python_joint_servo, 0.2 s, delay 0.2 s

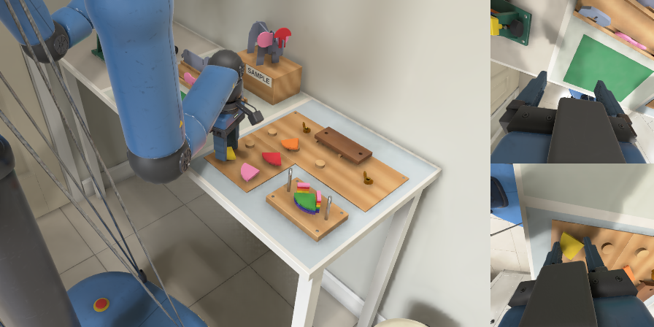R joints -18 -4 100 0 -96 -79, 391 -113 26, -1 0 -100, 99 12 -1, 44. L joints 12 15 97 0 -112 -12, 506 308 140, 0 0 -100, 0 -100 0, 94. Torso joints 741. Base. Camera -284 -645 709, 62 44 -65, 59 -81 1
right.servo_j([-0.317, -0.078, 1.745, 0.003, -1.672, -1.375])
right.gripper.move(0.044)
left.servo_j([0.213, 0.255, 1.698, 0.000, -1.954, -0.213])
left.gripper.move(0.094)
torso.move(0.741)
base.move(0.000, 0.000, 0.000)

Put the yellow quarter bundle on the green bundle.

right.servo_j([-0.174, -0.121, 1.943, 0.004, -1.826, -1.445])
right.gripper.move(0.041)
